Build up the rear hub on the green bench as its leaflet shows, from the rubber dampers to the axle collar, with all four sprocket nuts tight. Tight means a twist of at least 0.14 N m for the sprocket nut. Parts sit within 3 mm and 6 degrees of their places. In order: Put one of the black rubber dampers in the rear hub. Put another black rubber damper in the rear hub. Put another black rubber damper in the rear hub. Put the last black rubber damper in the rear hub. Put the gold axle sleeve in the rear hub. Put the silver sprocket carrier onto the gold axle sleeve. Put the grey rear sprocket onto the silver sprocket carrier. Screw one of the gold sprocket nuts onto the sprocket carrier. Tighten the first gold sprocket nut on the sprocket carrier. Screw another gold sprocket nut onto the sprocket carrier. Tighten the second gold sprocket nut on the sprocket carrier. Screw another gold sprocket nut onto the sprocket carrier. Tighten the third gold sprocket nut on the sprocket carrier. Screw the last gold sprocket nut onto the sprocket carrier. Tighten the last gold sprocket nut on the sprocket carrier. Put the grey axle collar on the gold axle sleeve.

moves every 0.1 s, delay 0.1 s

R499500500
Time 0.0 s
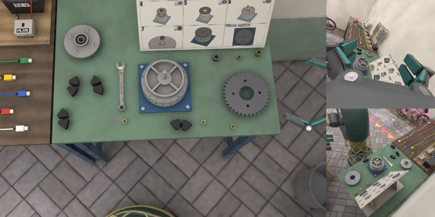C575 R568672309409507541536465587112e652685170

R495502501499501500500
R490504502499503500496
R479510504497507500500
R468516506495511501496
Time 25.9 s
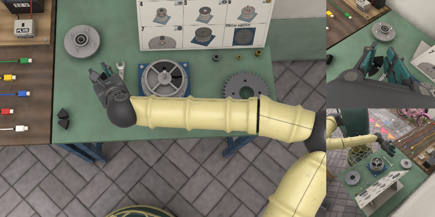C575 R453749344465564568589501546027e589686285

R533483492500533499500e485480501
R533483492500533499500e483476500
R533483491500533499500e482478500
R533483490500533499500
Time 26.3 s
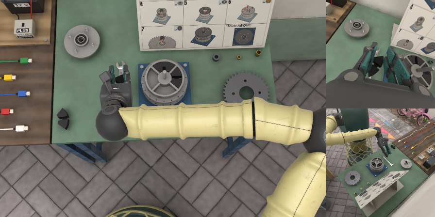C575 R470740340504564577600501494027e583676285

R533483490500533499500e482478499
R533483490499532499500e478460490
R533484490499532499500e472442480
R532482489500533499500e468437474
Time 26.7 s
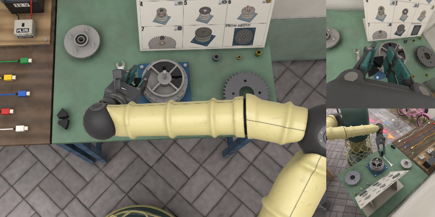C575 R485733335539564566585501448027e575659280

R532483489500532499500e467440471
R529487491499529500500e470450472
R525493492499525500500e471460476
R516509495500516500500e474476487
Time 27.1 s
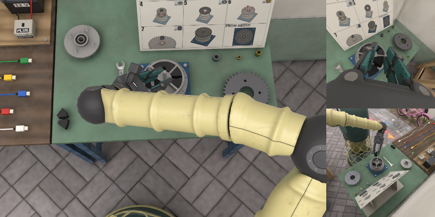C575 R497727331562564545558500419027e565641271

R508522498500509500500e483495501
R503524499
R501519500
R500509500
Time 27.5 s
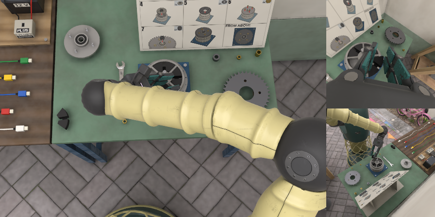C575 R502735330569564534544500410027e557637270

hold
R500500500
hold
hold
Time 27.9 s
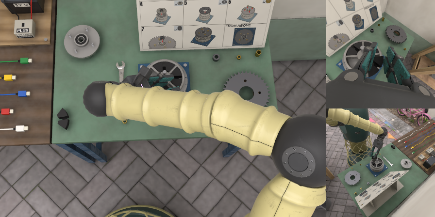C575 R502737330569564534544500410027e557637270

hold
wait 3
R503502505
R506505509501501500500
R506506509
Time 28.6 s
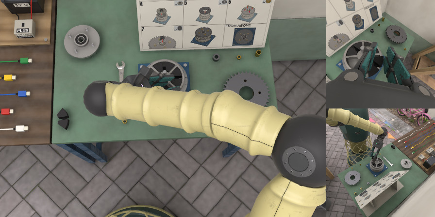C575 R502737331569564534544500410027e557638270

R504505507
R501506503
R500509500
R500510500
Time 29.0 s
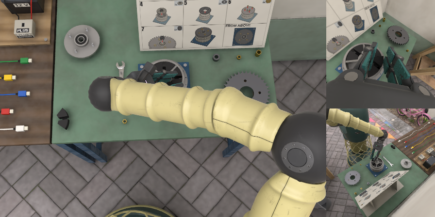C575 R504740334569564534543501410027e557640272

R500508500
hold
R500501499
R500500500500500501500
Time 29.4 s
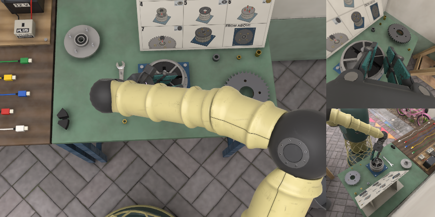C575 R504743334569564534543501410027e557641273

hold
R500500500500500500510
R500500499500500500506
R500499498
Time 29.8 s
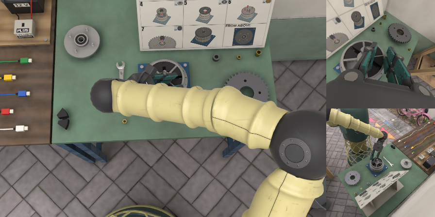C575 R504743334569564534543501410032e557641273

R500495499
R501492498
R502494493
R504498489
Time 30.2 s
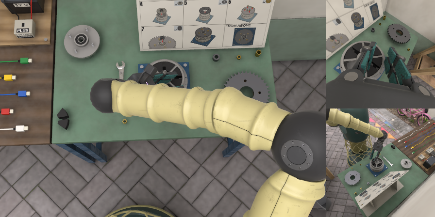C575 R504741333569564534543501410034e558640272

R503504492
R501508496
R500509499
R500507500
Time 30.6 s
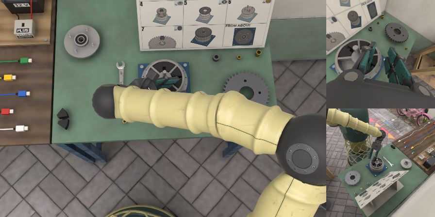C575 R506743330569564534543501410034e559640272

hold
hold
R499497499
R499493498
